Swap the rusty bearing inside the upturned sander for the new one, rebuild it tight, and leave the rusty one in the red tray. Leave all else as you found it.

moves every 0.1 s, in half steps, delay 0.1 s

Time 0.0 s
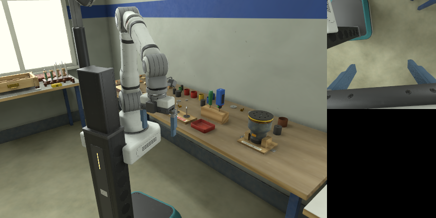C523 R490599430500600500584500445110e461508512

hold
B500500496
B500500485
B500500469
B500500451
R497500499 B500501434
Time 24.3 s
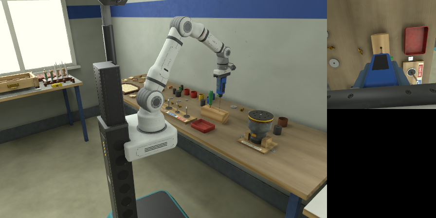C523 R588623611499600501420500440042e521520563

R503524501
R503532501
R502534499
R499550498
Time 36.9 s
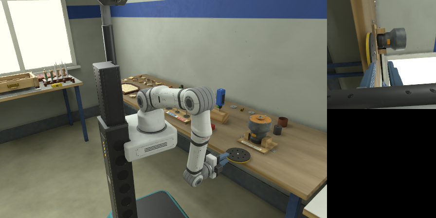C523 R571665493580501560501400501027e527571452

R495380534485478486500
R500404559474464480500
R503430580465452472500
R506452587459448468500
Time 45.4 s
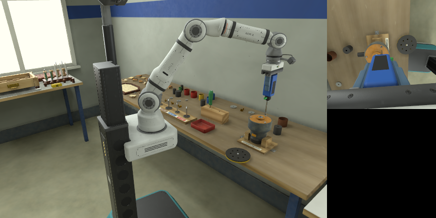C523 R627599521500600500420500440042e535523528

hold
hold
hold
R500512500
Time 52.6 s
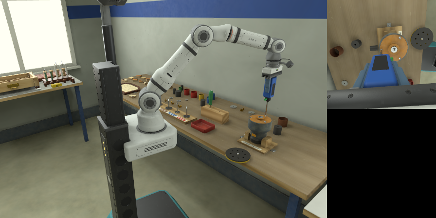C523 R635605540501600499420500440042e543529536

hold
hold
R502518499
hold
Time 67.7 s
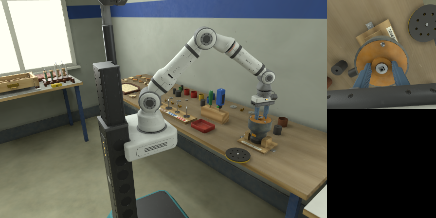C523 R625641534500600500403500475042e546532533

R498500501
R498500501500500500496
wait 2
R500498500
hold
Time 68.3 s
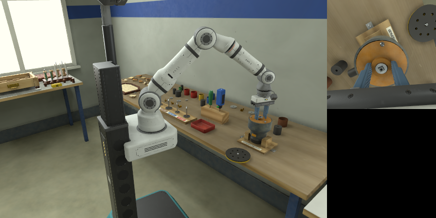C523 R625641534500600500403500475040e546532533

R500496500
hold
R500496500
R500496500
R500494500
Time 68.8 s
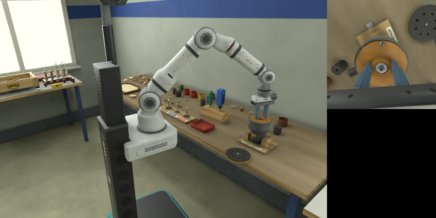C523 R625641534500600500403500475040e546531533

R500492500
R500488500
R500484500
R500476500
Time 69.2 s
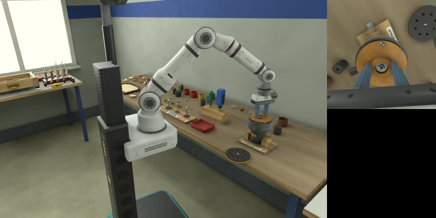C523 R625639534500600500403500475040e545531533

R500472500
R498480501
R500492500
hold
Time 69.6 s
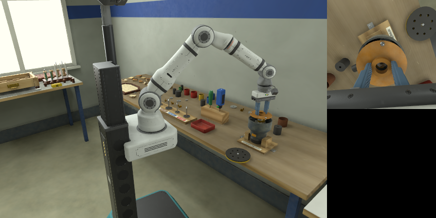C523 R625634534500600500403500475040e543529533

hold
hold
R505490483
R511482466
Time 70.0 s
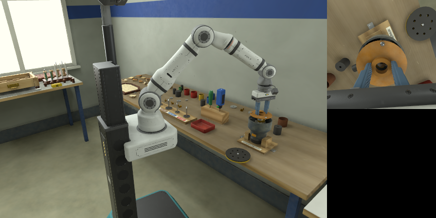C523 R625634533500600500403500475040e543529533

R522472441
R530468423
R536470411
R538478404
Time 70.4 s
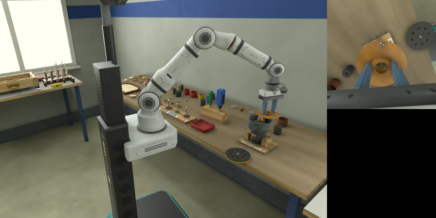C523 R631628518500600500403500475040e546532526

R537494402
R537514402
R534540411
R532562423
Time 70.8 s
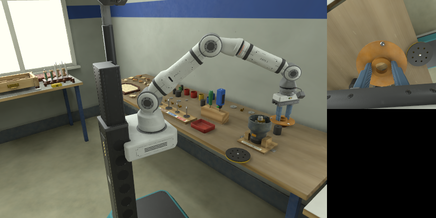C523 R639631497500600500403500475040e553541516

R524582443
R514596463
R507604483
R502606495
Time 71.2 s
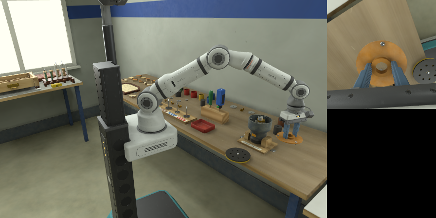C523 R642651488500600500403500475040e560553510

R500604500
R500596500
R500574500499500498500
R500548500
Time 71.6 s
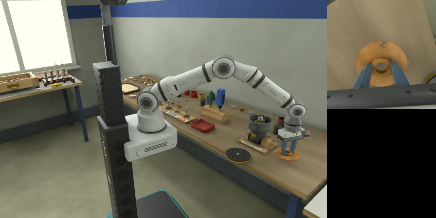C523 R642671488500600500403500475040e566563509

R500522500
hold
hold
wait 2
R500510500
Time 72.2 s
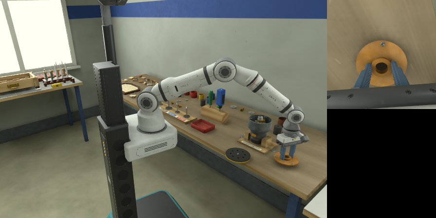C523 R642674488501600500403501475040e566564509

R498522501501500502500
R500522500
R500514500
R499510498
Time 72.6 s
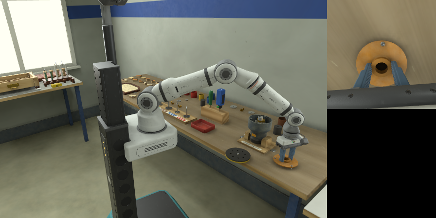C523 R643678488500600500403500475040e567567508

R499512498
hold
hold
hold
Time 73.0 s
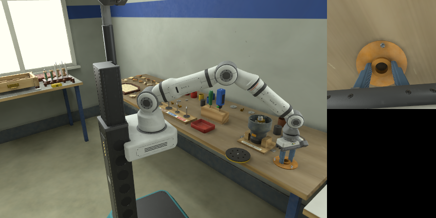C523 R642679488500600500403500475040e568568508

R500502500
hold
hold
hold
R500500500500500500510
R500498500
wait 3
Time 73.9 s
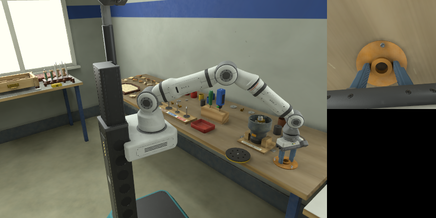C523 R642679488500600500403500475050e568568508

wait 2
R498476501
R497450503500500500496
R492418518500494500500
R486400537500488500500
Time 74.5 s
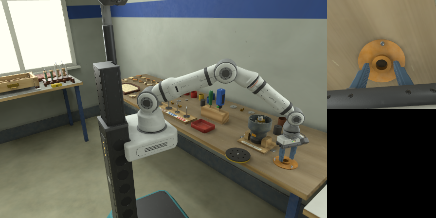C523 R642672488500600500403500475049e565561509

R478390557500482500496
R472390570500478500500
R470394577500476500496
R466400582501474502500
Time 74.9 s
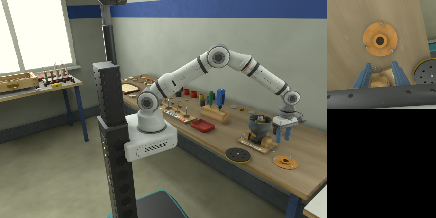C523 R637649501501600500408501461039e555543518

R463412592501476502497
R461426599501478502500
R460452601500480500500
R462480596500482500500
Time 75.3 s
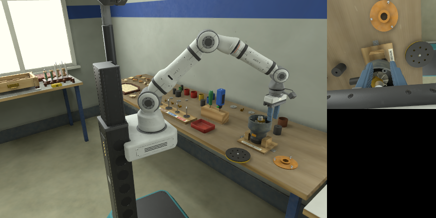C523 R630631521500600500416500446035e544530529

R474506569
R486520537501496502500
R496518512
R499506503
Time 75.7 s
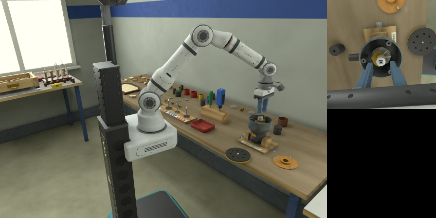C523 R625633534500600499420500440035e543529533

hold
hold
R500520500
R500538500
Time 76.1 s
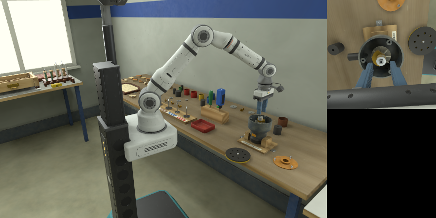C523 R625633534500600500420500440035e543529533

R502548499500498500500
R502542499
R500526500
hold
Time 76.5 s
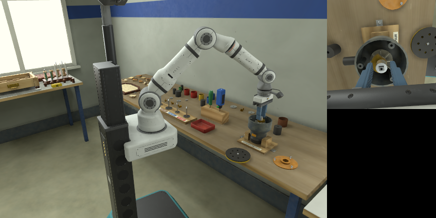C523 R625642534500600500420500439035e547533533

hold
R498498501500500500465
hold
hold
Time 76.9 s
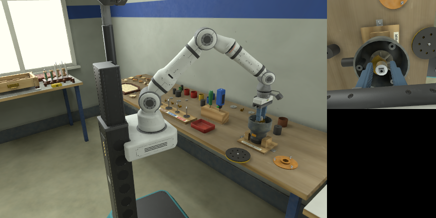C523 R625643534500600500420500439029e547532533

hold
hold
hold
R499486498
R499470498
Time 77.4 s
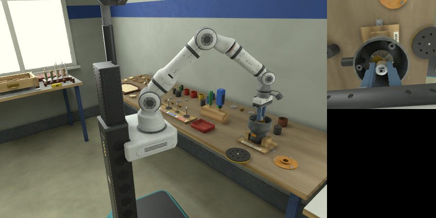C523 R625642534500600500420500439022e546532533

R500464500
R500468500
R500480500
hold
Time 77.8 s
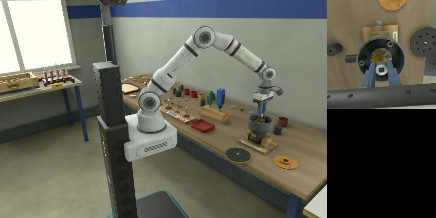C523 R625636534500600500420500439022e544530533

hold
hold
R498500518500502500500
R493502541500504500500
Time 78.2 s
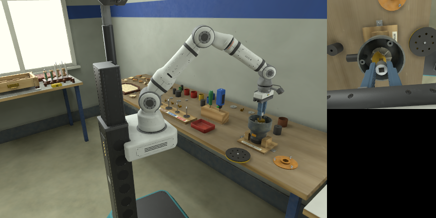C523 R625635535500600500420500440022e544530534

R489504570500506500500
R485508595500508500500
R483520608500510500500
R482534610502512499500
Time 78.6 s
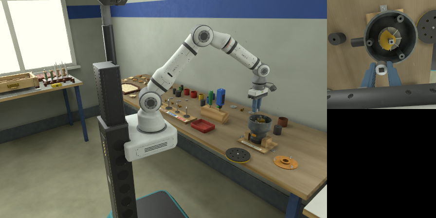C523 R622638554500600499417499445022e543530542

R485550605502514499500
R486564596500514500500
R488582585500514500500
R488594574502514499500
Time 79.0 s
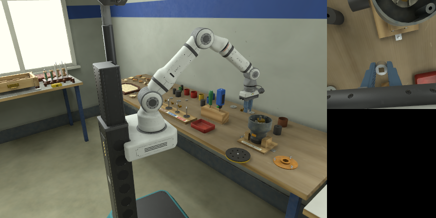C523 R619651575500600499411499454022e547536554

R489598565502514499500
R490598557500512500500
R494590536500508500500
R497576516
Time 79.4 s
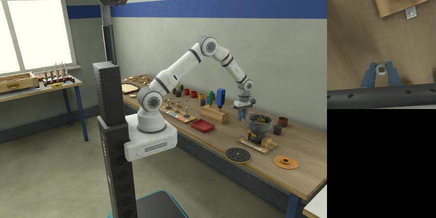C523 R617672586500600499408499462022e555548562

R499552504
R500532500
R500514500
hold
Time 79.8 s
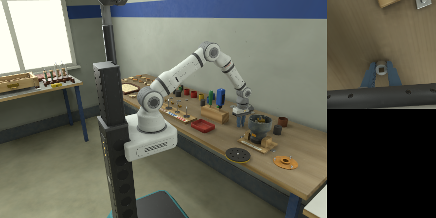C523 R617680587500600500408500462022e557553564

hold
R500500500500500500512
hold
hold
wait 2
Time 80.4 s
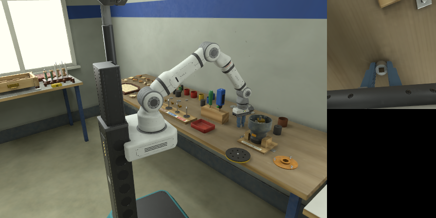C523 R617680587500600499408500462027e557553564

hold
hold
hold
R499480498
R499456496500500500510
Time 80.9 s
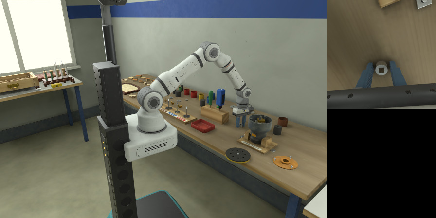C523 R617680587500600499408500462034e557552564

R501426485500498500500
R506406468500494500500
R509398448500490500500
R511400430500488500500
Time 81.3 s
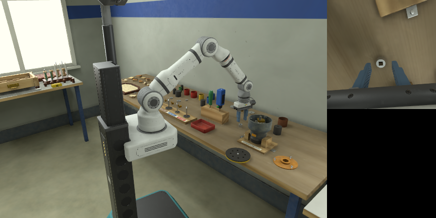C523 R618663582500600500409500459044e551541558

R513402423500486500500
R514404421500486500500
R515410416500486500500
R516420409500486500500
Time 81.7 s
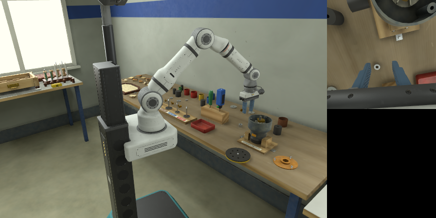C523 R620642566500600500413500450044e544531547

R519440398498488501500
R519460391498488501500
R518486402500490500500
R514508421500494500500
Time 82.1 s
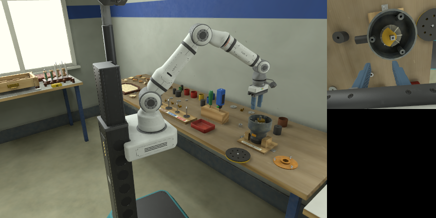C523 R624631544500600500419500442044e542528536

R508542452498496501500
R505568479
R502566495
R499548498500500500460
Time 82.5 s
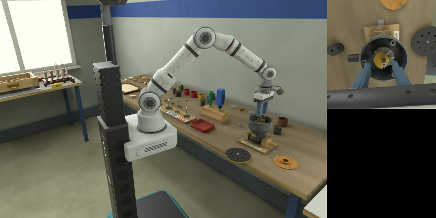C523 R626641535500600500420500440044e547533534

R499524498500500500460
R500508500500500500460
R500500500500500500464
hold
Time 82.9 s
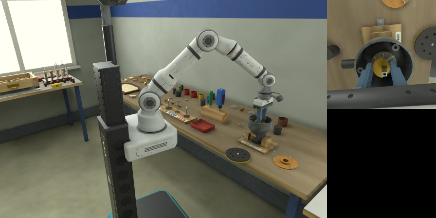C523 R626645535500600500420500440035e548534534

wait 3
R500482500
R498462501
R498450501
R498454501
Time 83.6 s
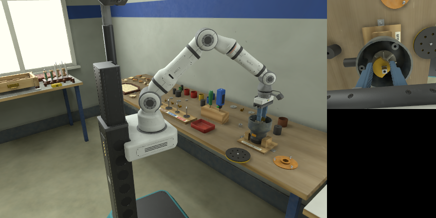C523 R626640535500600500420500440035e546532534

R500470500
hold
hold
hold
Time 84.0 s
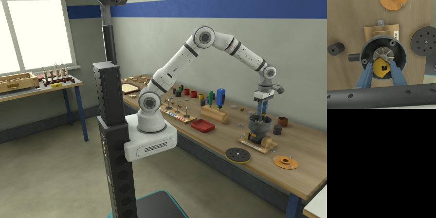C523 R626635535500600500420500440035e545531534

R483500512
R461500529
R435498551
R413498567
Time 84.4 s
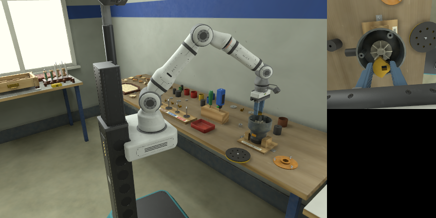C523 R618635541500600500420500440035e539526536

R402498575
R398502577
R404518575
R415540566
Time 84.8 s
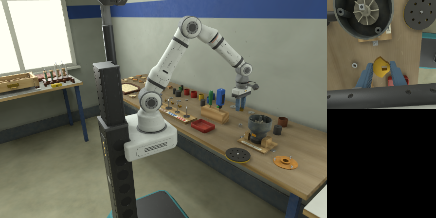C523 R597637557500600500420500440035e527518543

R442576546
R468608524
R489626510
R499626503
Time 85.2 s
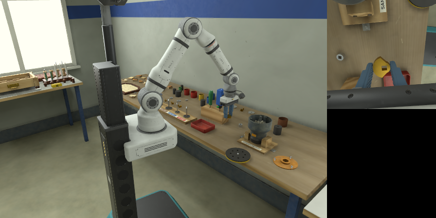C523 R589658564500600500420499440035e535524549

R500614500
R500594500
R500564500
R500538500
